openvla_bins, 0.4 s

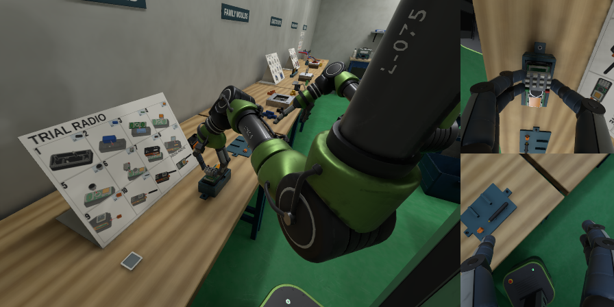R 262 -148 891, -24 52 82, 91 -17 37, 126, tips 0 -75 146, 12 74 147, -12 74 147. L -61 48 658, -5 85 52, -90 -26 34, 34, tips 0 27 145, 12 -24 147, -12 -24 147. Base. Camera 478, 6 -85 -52

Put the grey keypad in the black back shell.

128 128 128 128 128 128 255 128 128 128 128 128 128 128 128 128 127 137 133 126 127 129 38 128 128 128 128 128 128 128 128 128 128 128 128
